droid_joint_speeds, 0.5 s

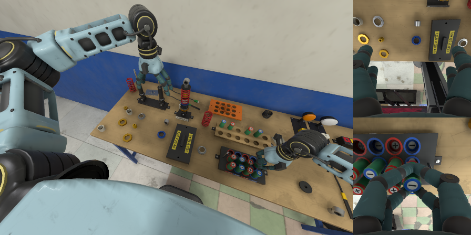R joints 74 75 -98 120 -106 72 -41, 381 -299 894, 0 0 -100, -2 -100 0, 0, tips 19 -4 131, 19 7 131, -19 6 131, -19 -5 131. L joints 104 55 -92 102 -80 98 -42, 470 238 1116, 0 0 -100, 0 -100 0, 112, tips 19 66 131, 19 -66 131, -19 -66 131, -19 66 131. Torso joints 758. Base. Camera 122 23 1448, 55 19 -81, 32 -95 0

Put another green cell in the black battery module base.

[-0.01, 0.00, 0.00, 0.00, -0.01, -0.01, 0.00, 1.00, 0.000, 0.000, 0.000, 0.000, 0.000, 0.000, 0.000, 0.000, 0.000, 0.000, 0.000, 0.000, 0.00, 0.00, 0.00, 0.00, 0.00, 0.00, 0.00, 0.00, 0.000, 0.000, 0.000, 0.000, 0.000, 0.000, 0.000, 0.000, 0.000, 0.000, 0.000, 0.000, 0.000, 0.000, 0.000, 0.000]
